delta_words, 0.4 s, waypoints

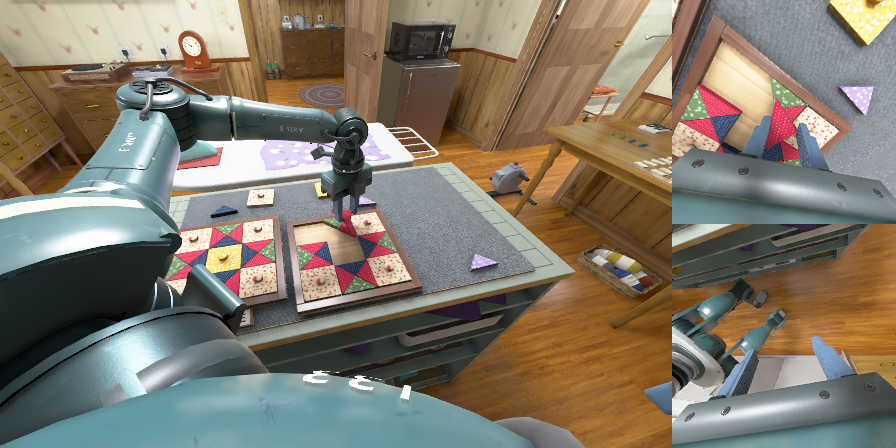R 358 295 73, -22 97 -6, 93 23 29, 75. L 25 397 467, 0 100 1, 79 -1 61, 36. Base. Head 38 43. Camera 470, 0 68 73, 100 0 0

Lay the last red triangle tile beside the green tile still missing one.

R right 0 tipaway 0 L left 59 down 18 near 16 tipnear 1 cw 23 tipleft 1 close 3 B500500500
